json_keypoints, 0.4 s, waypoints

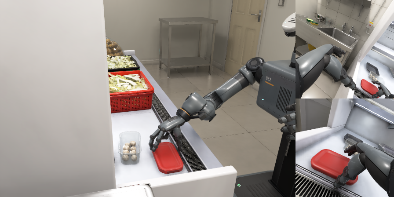R 673 80 38, 19 25 -95, 98 1 20, 96, tips 17 -13 122, 29 106 123, 6 107 125, -13 40 67. L 444 402 318, 59 -61 -53, -73 -69 -2, 96, tips 17 13 122, 29 -106 124, 6 -107 125, -18 -107 121. Camera 939 886 622, -21 -89 -40, -97 23 0
{"right": {"points": [650.5, 50.1, 151.9, 616.3, 80.0, 26.6, 730.1, 80.7, 49.4], "thumb": [16.8, -12.9, 121.9], "index": [29.1, 106.0, 123.5], "middle": [5.6, 107.0, 124.6], "ring": [-13.1, 40.1, 67.1]}, "left": {"points": [372.7, 474.9, 381.3, 402.0, 362.0, 316.9, 486.1, 441.8, 319.6], "thumb": [16.8, 12.6, 122.0], "index": [29.1, -105.9, 123.5], "middle": [5.6, -106.9, 124.6], "ring": [-18.0, -107.0, 121.0]}}

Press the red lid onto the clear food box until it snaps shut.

{"right": {"points": [667.5, 49.3, 141.2, 624.0, 79.7, 19.0, 739.1, 80.3, 33.1], "thumb": [16.8, -12.7, 121.9], "ring": [-13.0, 40.2, 67.7]}, "left": {"points": [372.6, 475.1, 381.4, 401.9, 362.1, 317.1, 486.1, 441.9, 319.8]}}
